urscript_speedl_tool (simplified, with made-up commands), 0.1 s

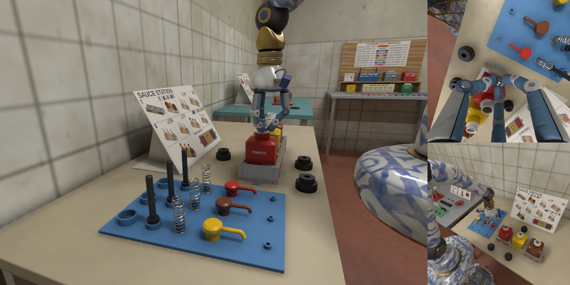R 132 131 582, -1 100 0, -94 0 34, 11, tips 0 -13 146, 13 8 147, -11 6 146. Base. Camera 314, 0 29 96, 100 2 0

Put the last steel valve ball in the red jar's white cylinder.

speedl(in_tool([-0.224, 0.052, -0.043, 0.00, 0.00, 0.00]), a=5)
rq_move(255)
set_thumb([0.000, 0.000, 0.000])
set_index([0.000, 0.000, 0.000])
set_middle([0.000, 0.000, 0.000])
set_base([0.000, 0.000, 0.00])
